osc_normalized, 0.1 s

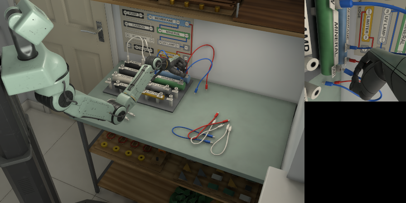R 784 378 126, 73 -34 -59, 42 91 -1, 0, tips 23 46 129, 26 62 131, 8 54 76, -14 52 67. Base. Camera 150 -1047 1249, 22 73 -65, 95 -32 -4

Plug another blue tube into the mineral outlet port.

[0.008, -0.002, -0.008, 0.000, 0.000, 0.000, 1.00, 0.000, 0.003, -0.006, 0.004, -0.003, -0.006, 0.000, 0.000, 0.000, 0.000, 0.000, 0.000, 0.000, 0.000, 0.000]
